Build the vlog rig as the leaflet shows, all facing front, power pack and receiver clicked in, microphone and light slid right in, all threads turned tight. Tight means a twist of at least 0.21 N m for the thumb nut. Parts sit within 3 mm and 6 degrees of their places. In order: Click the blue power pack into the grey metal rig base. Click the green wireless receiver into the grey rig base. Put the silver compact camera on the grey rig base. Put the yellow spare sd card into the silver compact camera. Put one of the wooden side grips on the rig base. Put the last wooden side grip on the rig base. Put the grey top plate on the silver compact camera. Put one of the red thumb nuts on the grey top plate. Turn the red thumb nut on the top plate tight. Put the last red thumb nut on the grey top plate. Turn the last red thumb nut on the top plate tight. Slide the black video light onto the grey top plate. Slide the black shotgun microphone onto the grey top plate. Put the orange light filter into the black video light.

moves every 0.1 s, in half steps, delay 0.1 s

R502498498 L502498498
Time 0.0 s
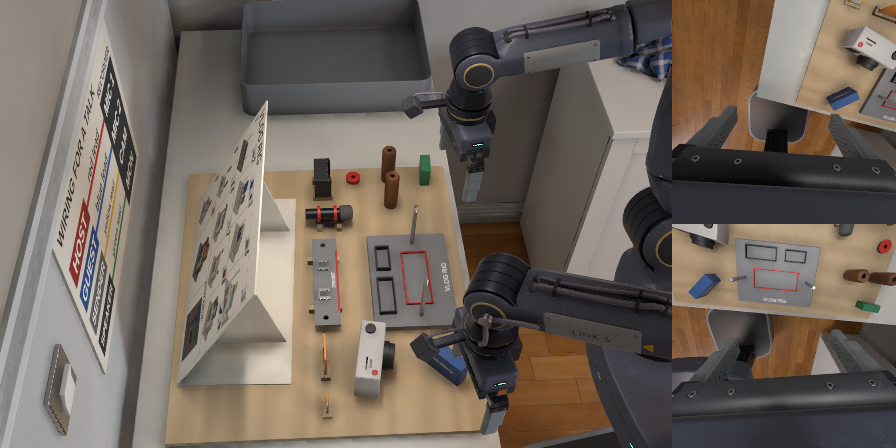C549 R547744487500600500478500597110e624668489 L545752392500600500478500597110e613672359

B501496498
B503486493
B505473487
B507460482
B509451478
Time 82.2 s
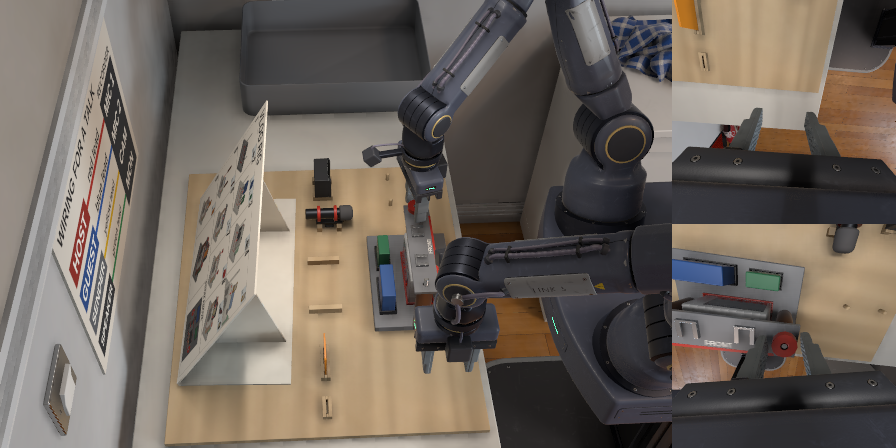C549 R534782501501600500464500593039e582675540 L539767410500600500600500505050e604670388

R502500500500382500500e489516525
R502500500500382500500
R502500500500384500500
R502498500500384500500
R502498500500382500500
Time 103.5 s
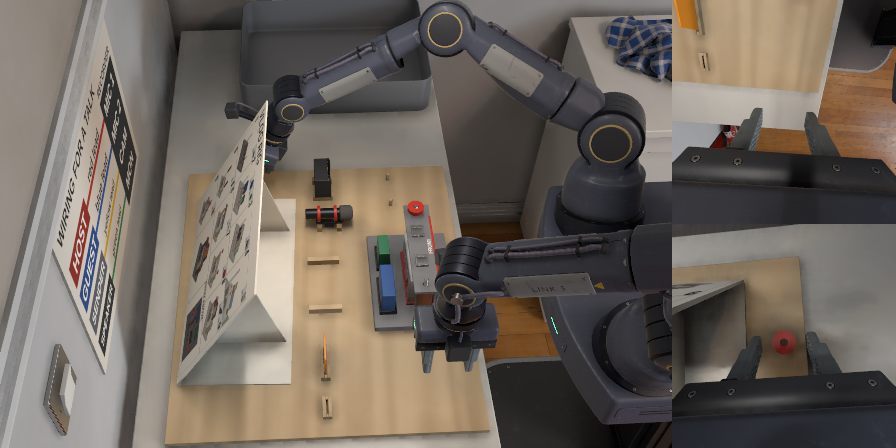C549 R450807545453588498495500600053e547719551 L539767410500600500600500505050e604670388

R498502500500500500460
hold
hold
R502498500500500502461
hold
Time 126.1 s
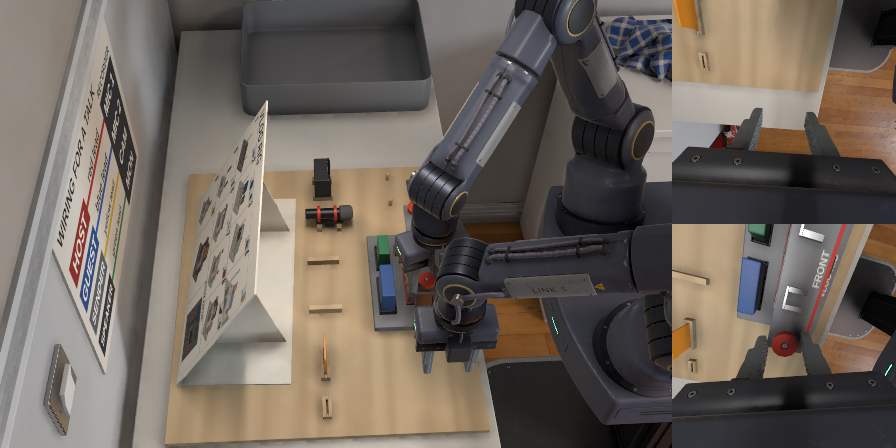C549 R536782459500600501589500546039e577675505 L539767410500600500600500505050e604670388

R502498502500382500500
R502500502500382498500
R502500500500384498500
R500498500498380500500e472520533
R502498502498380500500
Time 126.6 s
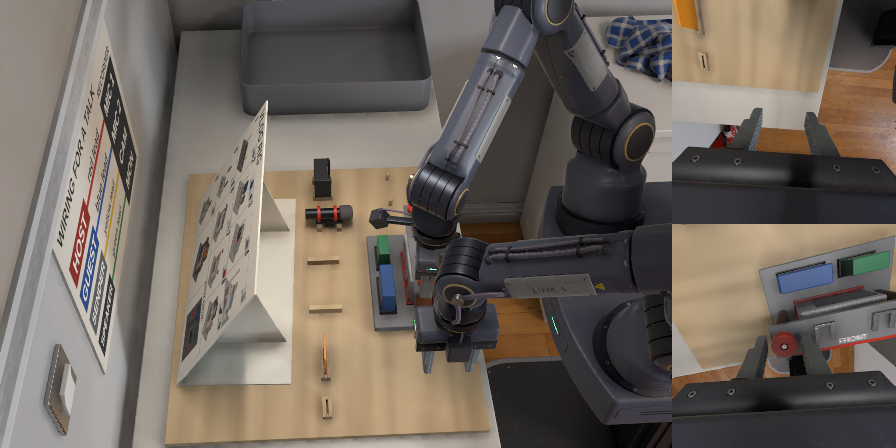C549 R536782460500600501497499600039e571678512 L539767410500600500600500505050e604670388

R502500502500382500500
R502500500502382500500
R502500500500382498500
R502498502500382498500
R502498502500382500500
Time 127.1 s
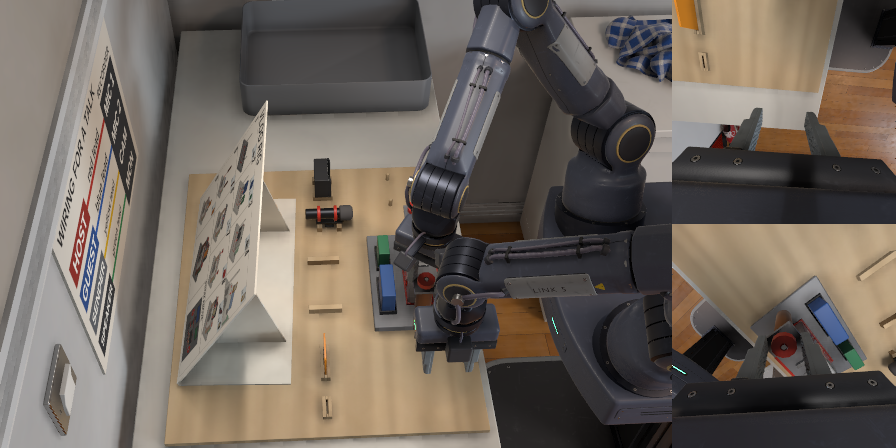C549 R536782460500600500408500540039e564683520 L539767410500600500600500505050e604670388

R502500500500380500500e473528525
R502500500500384500500
R502500500500382500500
R502498502500380500500
R502500502500380500500
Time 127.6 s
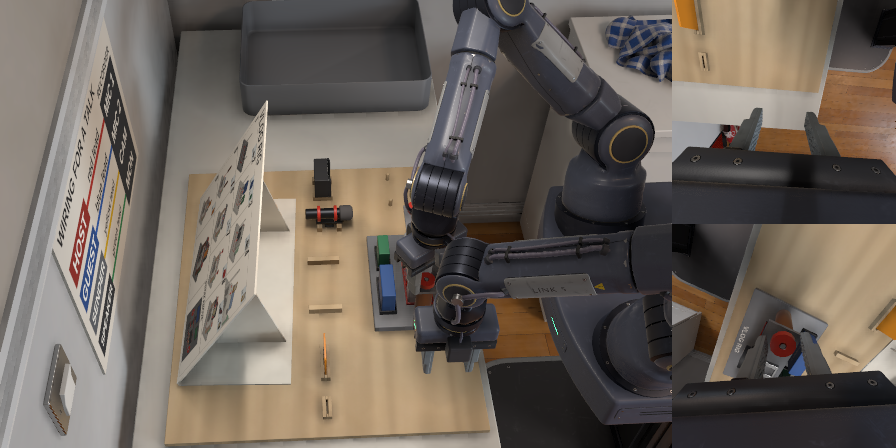C549 R536782460500600500424500435039e558689526 L539767410500600500600500505050e604670388

R502500500500382500500
R502498500500390498461e475534519
R502498500500424500500
R502500502500466500500
R502500500500534500500
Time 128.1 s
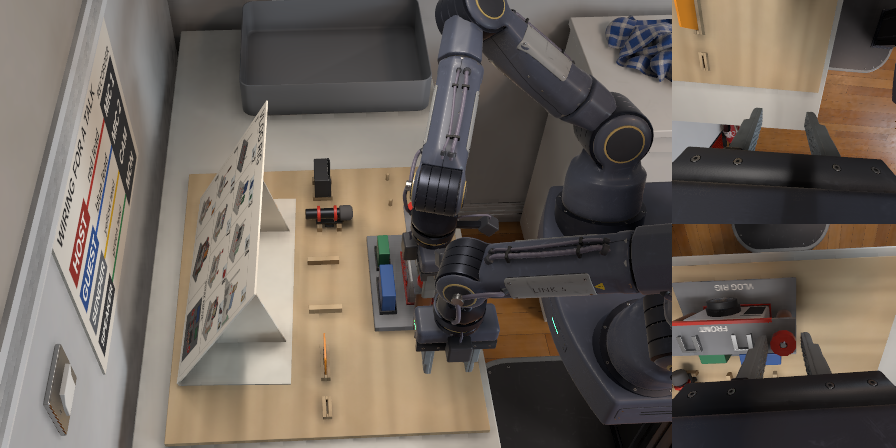C549 R536782460500600500514500401039e553697531 L539767410500600500600500505050e604670388

R502500500500590500500
R502498500500614502500
R502498500500618502500
R502498500500618502500
R502498500500620502500e517478481
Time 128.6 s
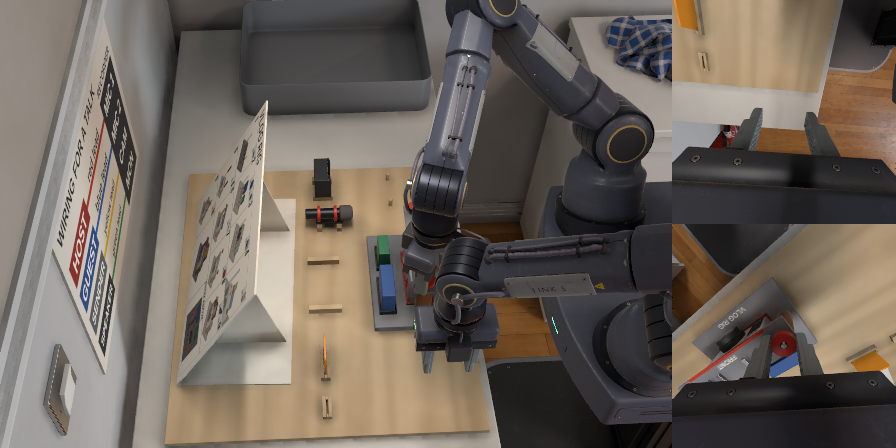C549 R536783460500600500443500418028e557691527 L539767410500600500600500505050e604670388

R502498498500620502500
R502498498500616502500
R500498498500618502500
R500498498500618502500
R500498498500618502500
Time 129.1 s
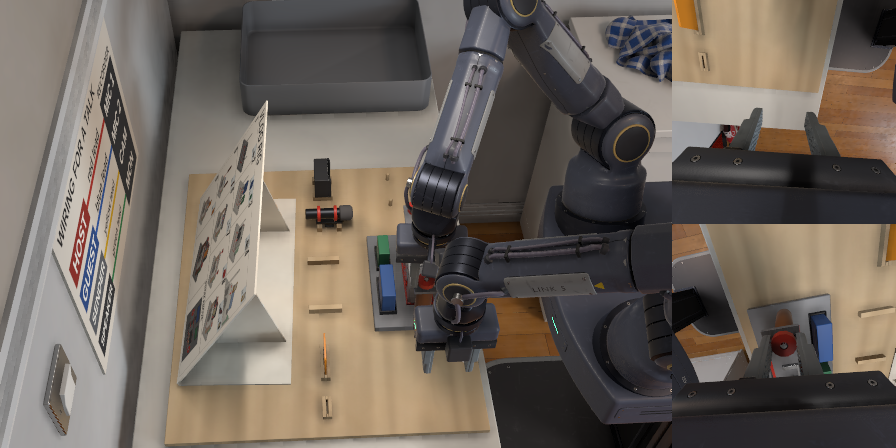C549 R536783460500600501401500516028e562684521 L539767410500600500600500505050e604670388

R500498498500620502500
R500498500500616502500
R500498500500618502500
R500498500500618502500e521486477
R498498500502618502500
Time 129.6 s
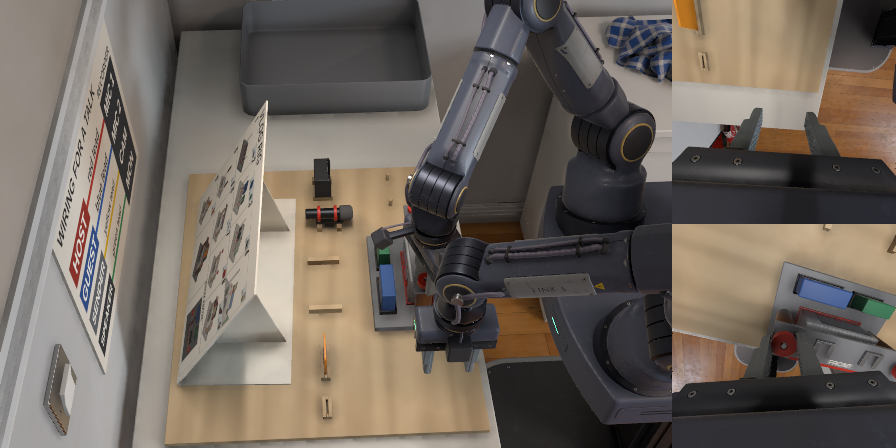C549 R536783460501600500472500596028e569679514 L539767410500600500600500505050e604670388

R498498500502620502500
R500498500502620502500
R500498500502620502500
R500498502502620502500
R500498502502616502500e522492471
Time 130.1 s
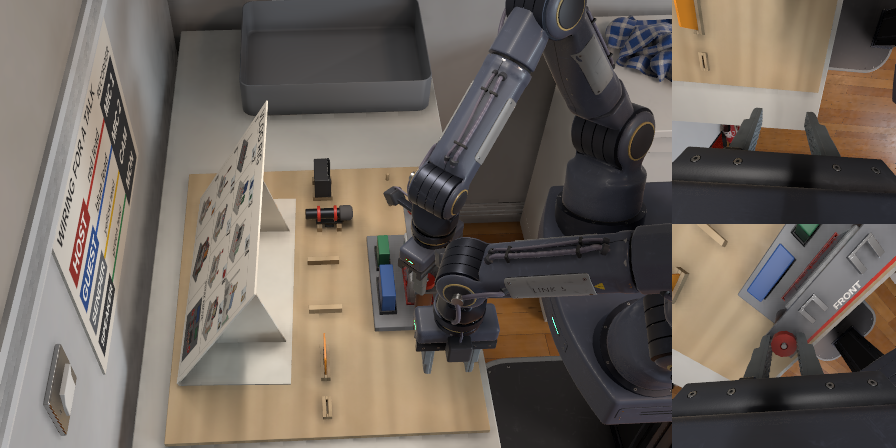C549 R536783460501600500575500566028e575675507 L539767410500600500600500505050e604670388

R500498502502616502500
R500498502502620502500
R500498502502612500500
R500498502502568500500
R502498502500524502500
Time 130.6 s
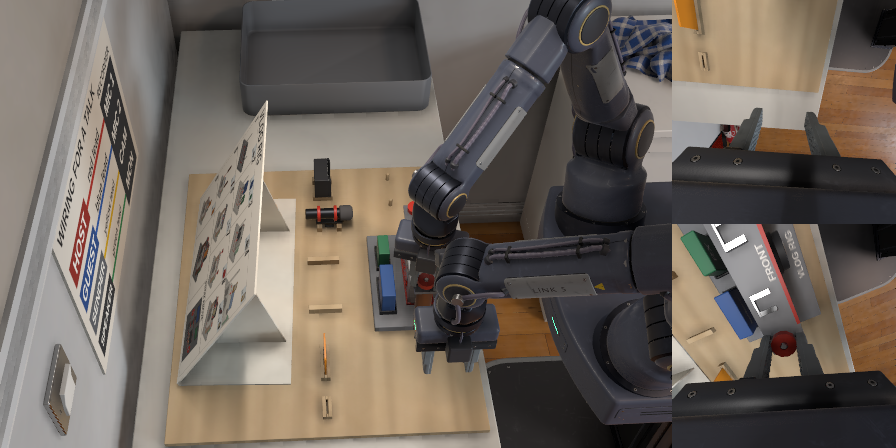C549 R536783459500600500593500464028e582673498 L539767410500600500600500505050e604670388

hold
hold
R502498502500510500511
Re507500488
R502498502500462500500
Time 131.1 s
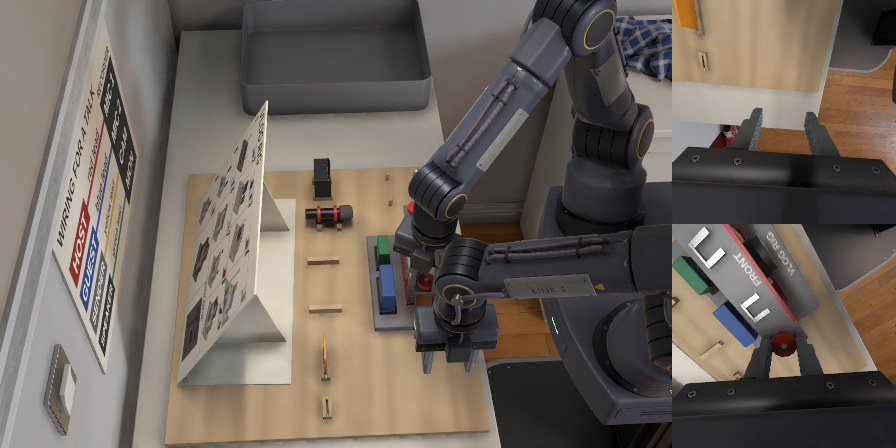C549 R536783459500600500587500451028e582673497 L539767410500600500600500505050e604670388

R502498502500410500500
R500498502500386500500
R502498502500380500500
R502500502500380500500
R502500500500382500500
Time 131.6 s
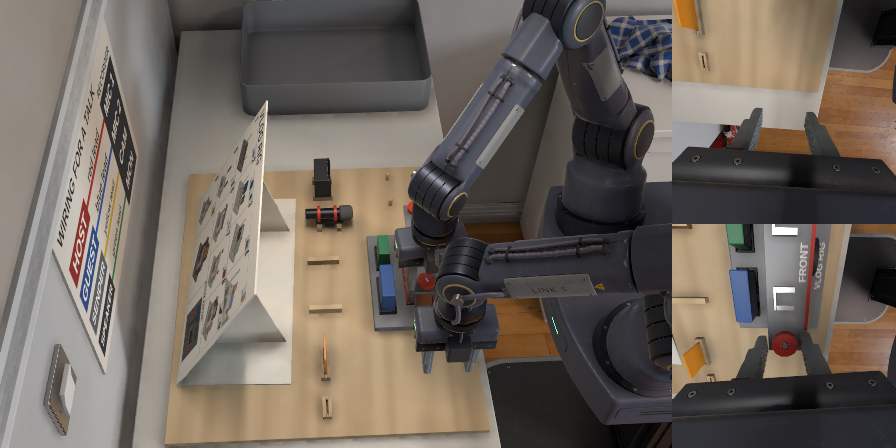C549 R536783460500600500597500525039e579674502 L539767410500600500600500505050e604670388

R502498500500384500500
R502498502500382500500
R502500502500382498500
R502500500500384498500
R502498500500384500500
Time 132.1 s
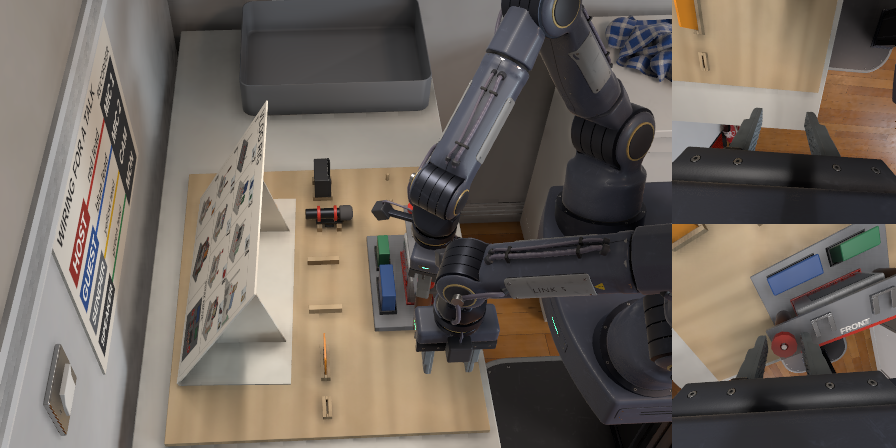C549 R536783460500600500518500598039e573677510 L539767410500600500600500505050e604670388

R502498502500380500500
R502500502500382498500
R502500500500384498500
R502500500500382500500e472522529
R502498502500382500500
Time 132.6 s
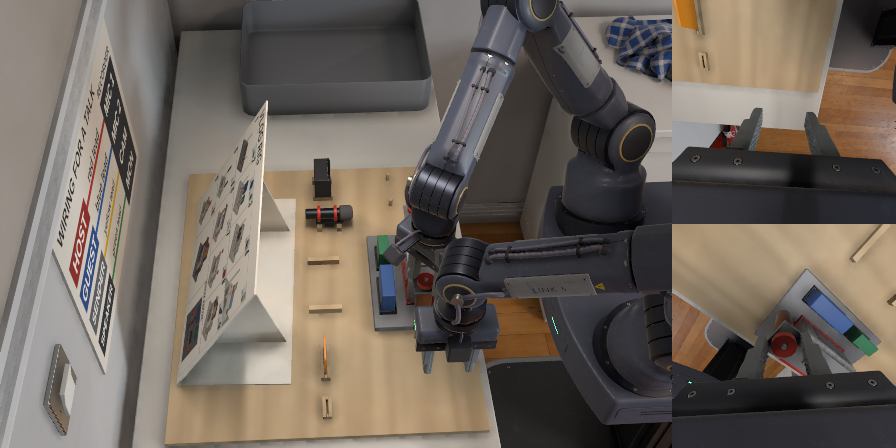C549 R536783460500600501419500559039e566681517 L539767410500600500600500505050e604670388

R502498502500382500500
R502500500500384500500
R502500500500384500500
R502498502500384498500
R502498502500380498500
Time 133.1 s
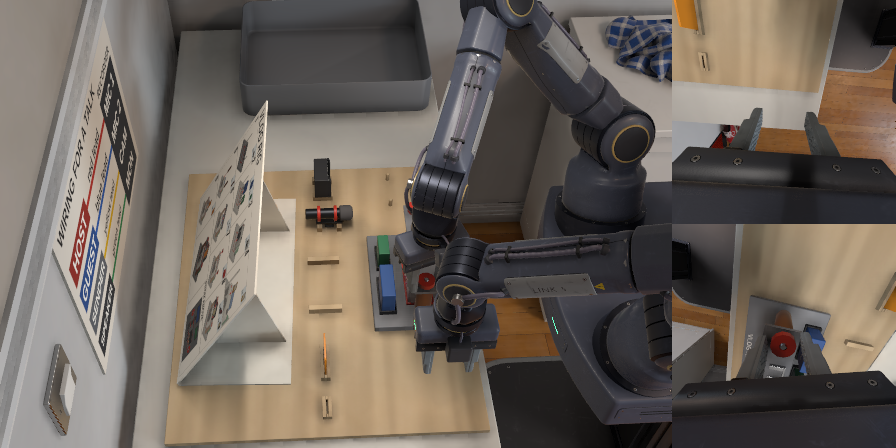C549 R536783460500600500411500454039e560686524 L539767410500600500600500505050e604670388

R500500500500384500500
R502500500500380500500e475534523
R502498500500388500461
R502500502500420500500
R502500500500458500500
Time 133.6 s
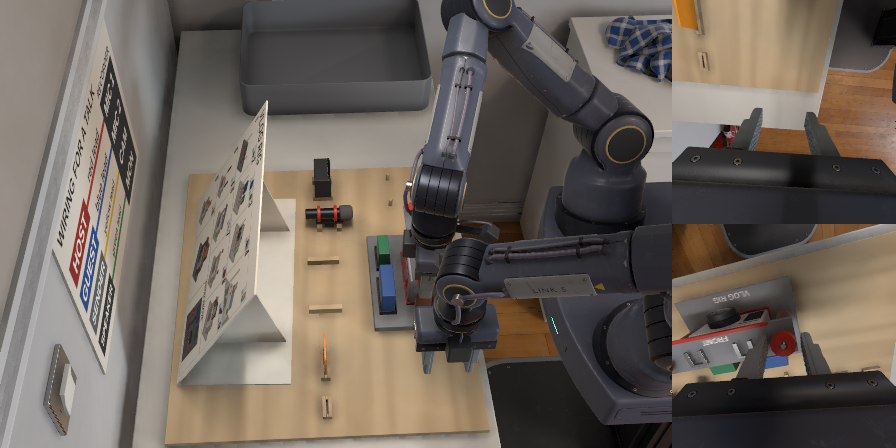C549 R536783460500600501501501400039e554694529 L539767410500600500600500505050e604670388

R502500500498484500500
hold
R502500500500500500500
hold
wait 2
R502500500500548500500
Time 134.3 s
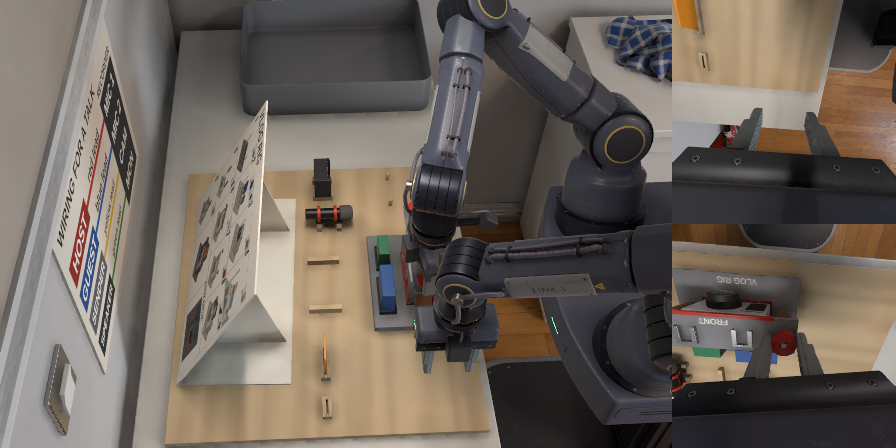C549 R536783460500600500521500402028e553696530 L539767410500600500600500505050e604670388

R502500500500596500500
R504500500500614500500
R502500500500616500500
R502500500500616502500e517478481
R502500498500612502500
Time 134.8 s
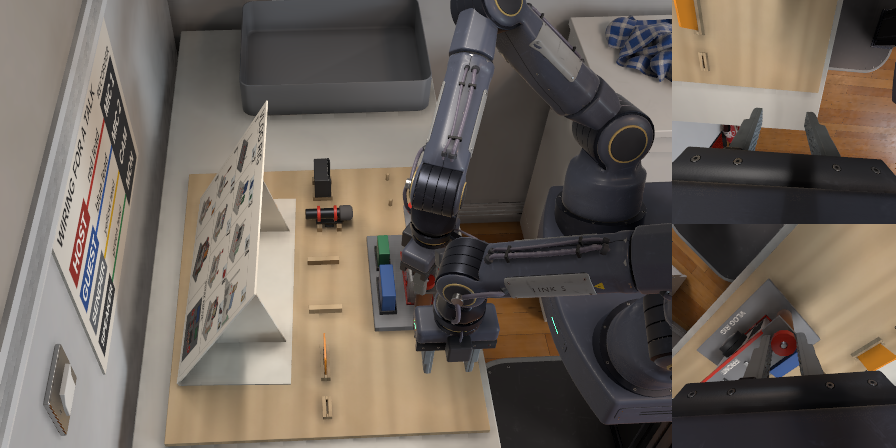C549 R536783460500600500437500423028e558690527 L539767410500600500600500505050e604670388

R502500498500616500500
R502500498500616500500
R502500498500612500500
R500500498500614502500
R500500498500616502500
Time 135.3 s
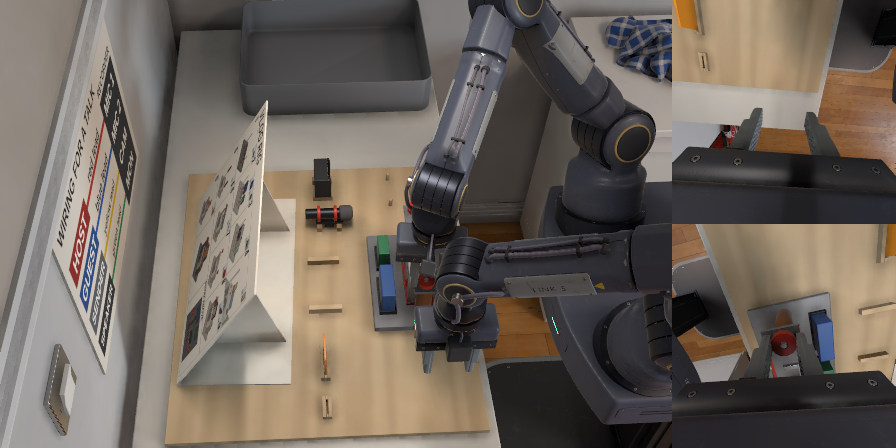C549 R536783460500600500402500520028e563683521 L539767410500600500600500505050e604670388

R500500498500614502500
R500500498500614502500
R498500498500610502500
R498500498500584502500
R498500500500558502500e507496490
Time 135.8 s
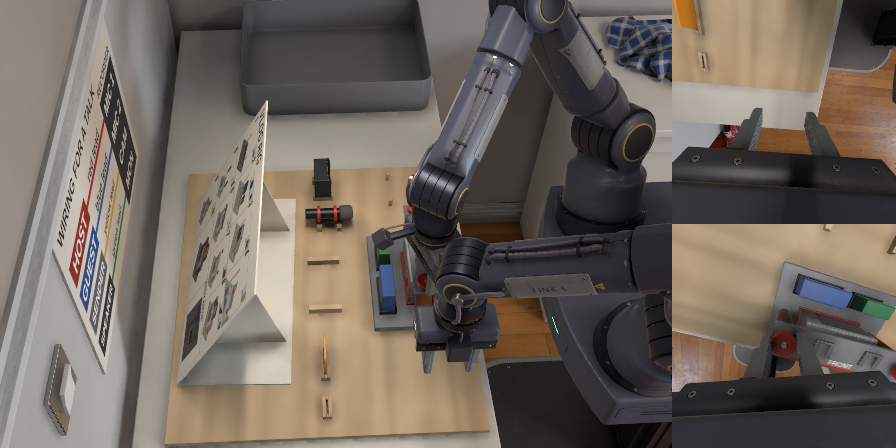C549 R536783460501600501467500595028e569678514 L539767410500600500600500505050e604670388

R498500500500548502500
R498498500500546502500
R498500500500546502500
R498500500500546502500
R498500500500546502500
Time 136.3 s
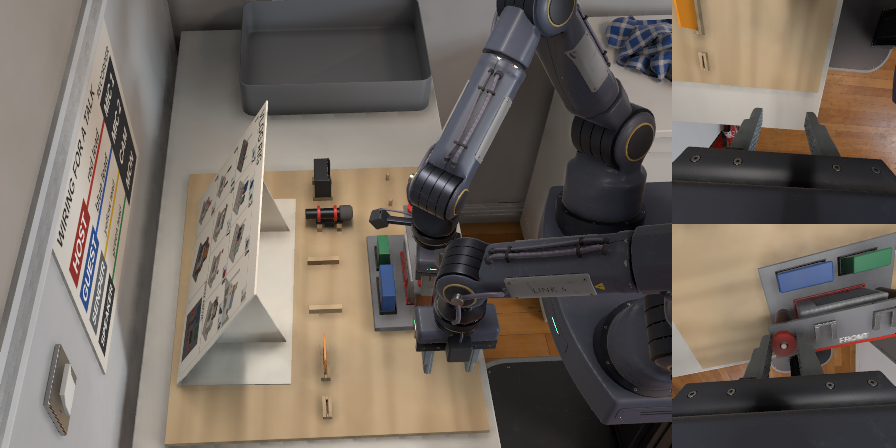C549 R536783460501600500513500599028e572677511 L539767410500600500600500505050e604670388

R498500500500546502500
R498498500500544502500
R498498502502544502500
R498498502502546502500
R498498502500546502500
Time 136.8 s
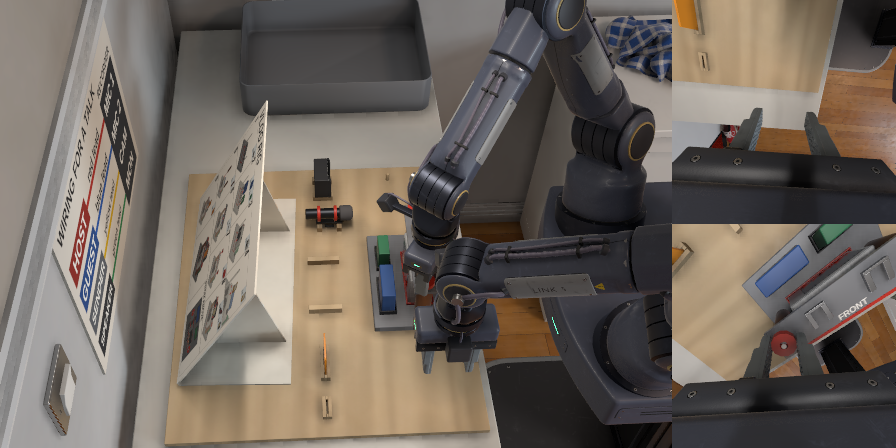C549 R536783460501600500554500584028e574676508 L539767410500600500600500505050e604670388

R498498502500546502500
R500498502500546502500
R500498502500546500500
R500498502500546500500
R500498502500534502500
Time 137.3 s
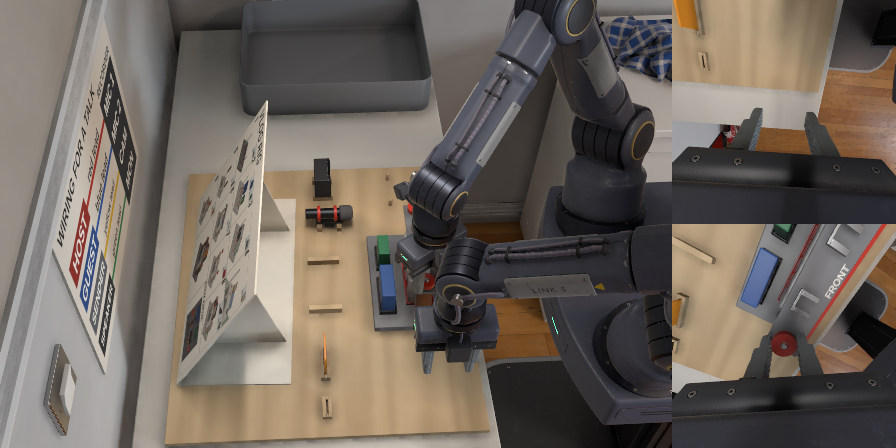C549 R536783460501600500584500555028e577675504 L539767410500600500600500505050e604670388

R502498502500488500500
hold
hold
R502498500500496500500
hold
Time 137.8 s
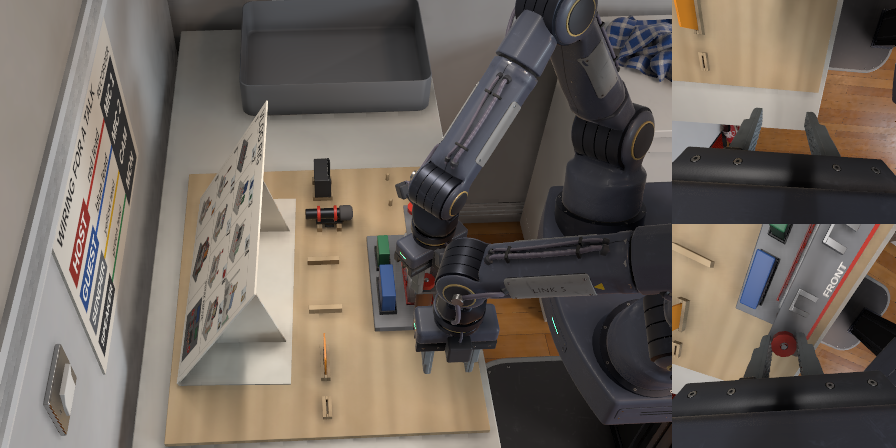C549 R536783460500600500584500555028e577674504 L539767410500600500600500505050e604670388

R502498500500500500500
R502498500500508500500
R502498500500514500500
hold
hold
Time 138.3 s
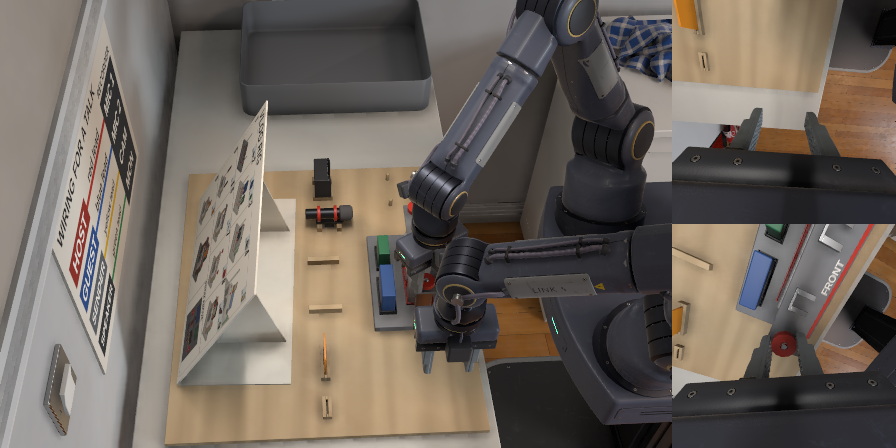C549 R536783460500600500586500551028e578674504 L539767410500600500600500505050e604670388

hold
R502498500500502500510
hold
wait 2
R502500502
hold
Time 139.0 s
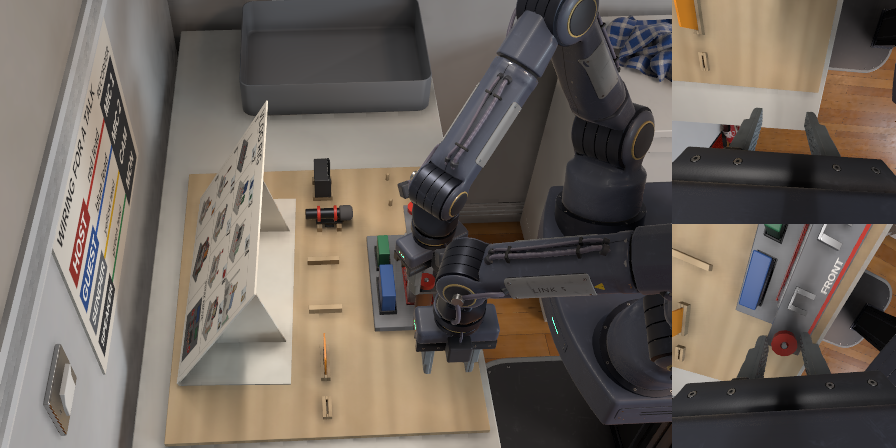C549 R536783459501600500586500550038e578674503 L539767410500600500600500505050e604670388

R502490504
R500468508500498500500
R489454521500492500540
R471464553500480500540
R456482580500468500540
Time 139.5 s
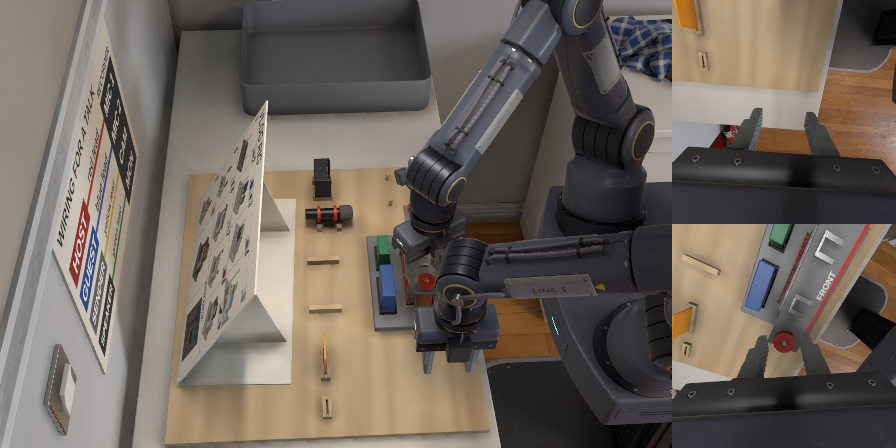C549 R534776463500600500584500554039e580673507 L539767410500600500600500505050e604670388

R447496589500464500540
R447502587500464500500
R449504589500464500500
R449504591500464500500
R449502589500464500500
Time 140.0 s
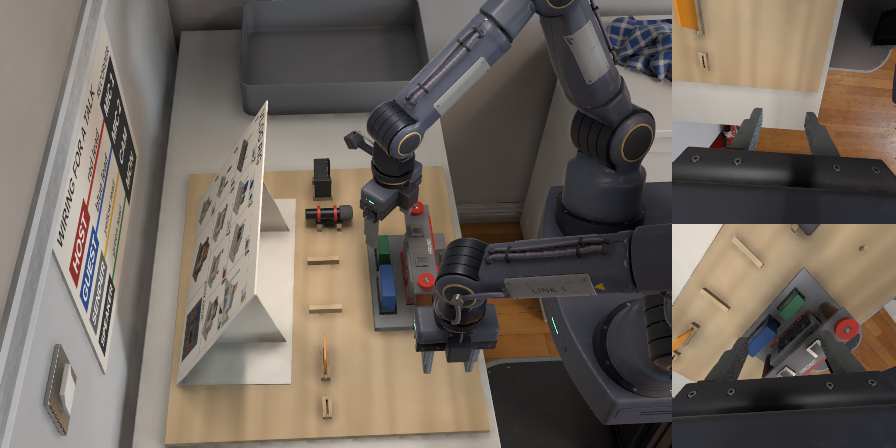C549 R520776487501600500561500579087e576674521 L539767410500600500600500505050e604670388

R447502591500462502500
R447504589500462502500
R447504591500464500500
R447504589500464500500
R447504589500462500500
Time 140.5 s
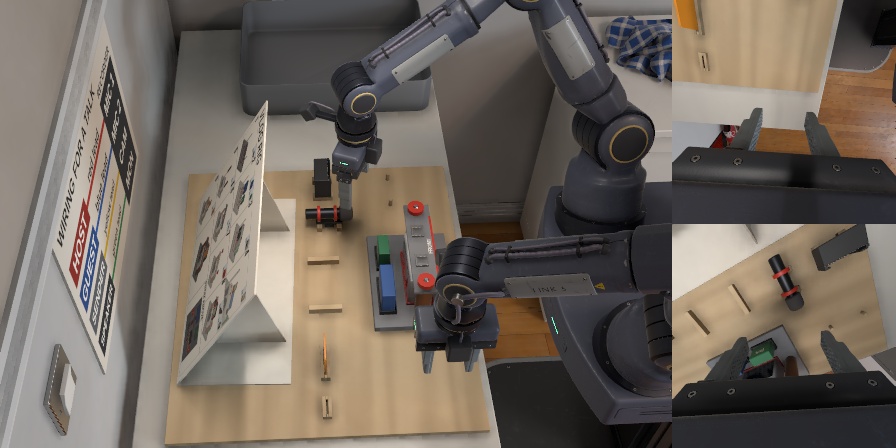C549 R505777512501600499531501595087e571679531 L539767410500600500600500505050e604670388

R449504589502462500500
R449506587502464502500
R454514578500468502500
R465522560500476500500
R482530535500486500500
